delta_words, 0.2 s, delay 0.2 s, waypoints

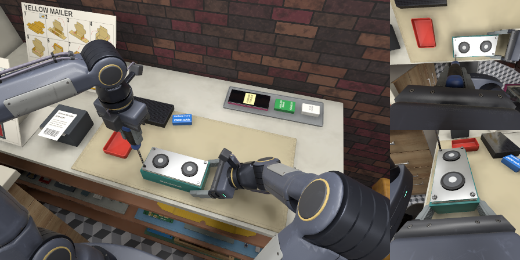R -14 715 372, -77 58 26, 32 0 95, 90. L -179 523 393, 0 100 0, 90 0 -44, 29. Base. Camera 1542, -3 79 61, 100 4 0

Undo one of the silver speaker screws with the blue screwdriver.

R down 1 tipaway 0 close 10 L down 5 ccw 6 close 29 B500500500
